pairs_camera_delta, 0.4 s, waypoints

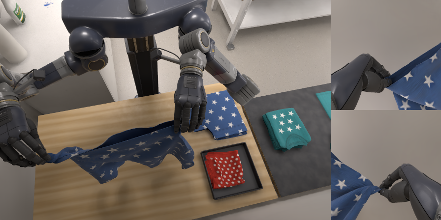R -300 114 475, 38 83 41, 39 26 -88, 0, tips 15 41 125, 22 52 126, 9 53 127, -13 47 122, -28 49 109. L 37 46 510, -9 93 37, 8 -36 93, 0, tips 15 -42 124, 22 -51 126, 4 -47 125, -13 -47 122, -28 -49 110. Base. Camera 1852, 1 -40 -92

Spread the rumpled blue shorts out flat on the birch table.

R: position x=-1 y=+0 z=+0 rotation rx=+0.1 ry=-0.1 rz=+0.0 thumb thumb_x=+5 thumb_y=+41 thumb_z=-25 index index_x=-4 index_y=-25 index_z=-13 middle middle_x=-4 middle_y=-15 middle_z=-8 ring ring_x=+0 ring_y=+1 ring_z=+0 little little_x=+0 little_y=+0 little_z=+0 | L: position x=+0 y=+0 z=+0 rotation rx=+0.0 ry=-0.1 rz=+0.2 grip=+1 thumb thumb_x=+6 thumb_y=-40 thumb_z=-25 index index_x=-3 index_y=+25 index_z=-13 middle middle_x=+1 middle_y=+12 middle_z=-7 ring ring_x=+0 ring_y=-1 ring_z=+0 little little_x=+1 little_y=-1 little_z=+0 | base forward=+0 left=+0 turn_left=+0.0
